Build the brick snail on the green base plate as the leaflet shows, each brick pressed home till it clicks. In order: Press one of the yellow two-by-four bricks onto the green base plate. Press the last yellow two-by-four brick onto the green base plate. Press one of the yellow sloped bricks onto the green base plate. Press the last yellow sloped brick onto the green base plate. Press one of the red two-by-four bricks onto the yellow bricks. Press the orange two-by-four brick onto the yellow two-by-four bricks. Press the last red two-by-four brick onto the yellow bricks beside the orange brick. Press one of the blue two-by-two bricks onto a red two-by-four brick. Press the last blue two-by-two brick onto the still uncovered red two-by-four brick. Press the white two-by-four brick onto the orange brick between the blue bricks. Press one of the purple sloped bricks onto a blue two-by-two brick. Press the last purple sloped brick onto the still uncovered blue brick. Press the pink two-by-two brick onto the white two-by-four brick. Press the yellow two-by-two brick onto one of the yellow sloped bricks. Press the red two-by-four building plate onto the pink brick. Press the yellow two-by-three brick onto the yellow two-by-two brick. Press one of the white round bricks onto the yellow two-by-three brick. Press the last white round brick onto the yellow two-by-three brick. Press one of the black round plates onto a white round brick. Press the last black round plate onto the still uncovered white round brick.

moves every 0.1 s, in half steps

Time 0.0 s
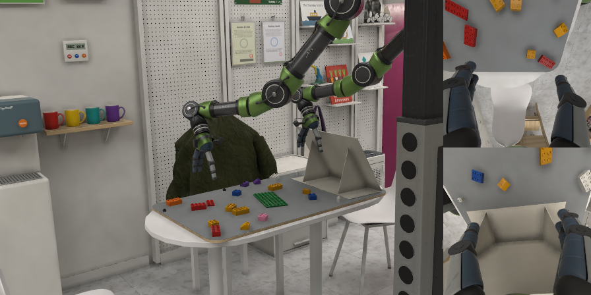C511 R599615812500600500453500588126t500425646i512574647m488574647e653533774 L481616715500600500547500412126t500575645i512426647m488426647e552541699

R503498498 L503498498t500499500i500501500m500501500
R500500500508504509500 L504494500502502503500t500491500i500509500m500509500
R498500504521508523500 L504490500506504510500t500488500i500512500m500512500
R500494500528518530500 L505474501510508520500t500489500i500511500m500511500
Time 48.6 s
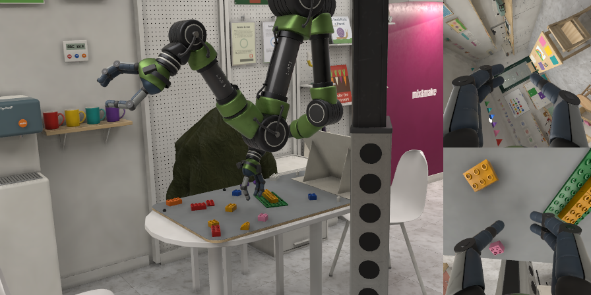C511 R527650743501600501567498574043t500469645i512529647m488529646e594560699 L433521551404529498527584453043t500530645i512471646m488471646e530556587

R470492369497460502500
R474490368497460502500
R476490367499462503500
R479494368499462503500
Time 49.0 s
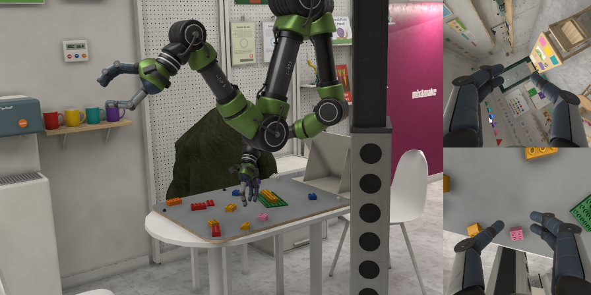C511 R522648721501600501548499588043t500469645i512529647m488529646e601559700 L433521551404529498527584453043t500530645i512471646m488471646e530556587

R482498366498460501500
R484504369497460502500
R487518386497464502500
R491528412496470500500
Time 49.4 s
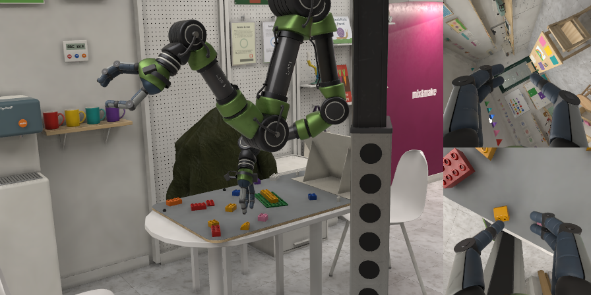C511 R519649700500600501528499596043t500469645i512529647m488529646e602559705 L433521551404529498527584453043t500530645i512471646m488471646e530556587

R495526445497480499500
hold
R499506491498496501500
hold
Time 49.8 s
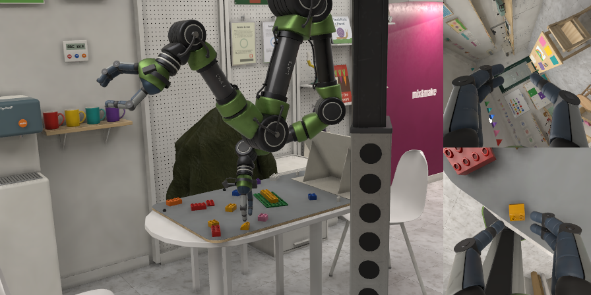C511 R518652693501600501519499598043t500469645i512529647m488529646e599560707 L433522551404529498527584453043t500530645i512471646m488471646e530556587

hold
hold
R500526500498504501500
R498548501498506501500
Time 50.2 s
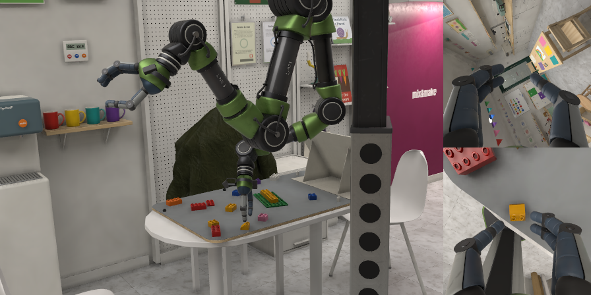C511 R518653693500600500520500598043t500469645i512529647m488529646e599560707 L433521551404529498527584453043t500530645i512471646m488471646e530556587

R501554502
R501540502
R501522502
R503510501
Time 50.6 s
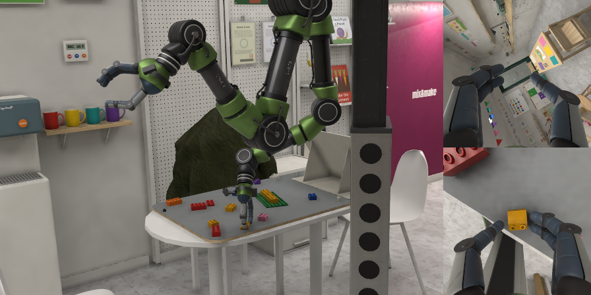C511 R518661693500600499522501598043t500469645i512529647m488529646e595560707 L433522551404529498527584453043t500530645i512471646m488471646e530556587

hold
hold
hold
Rt500508500i500492500m500492500
Rt500512500i500488500m500488500
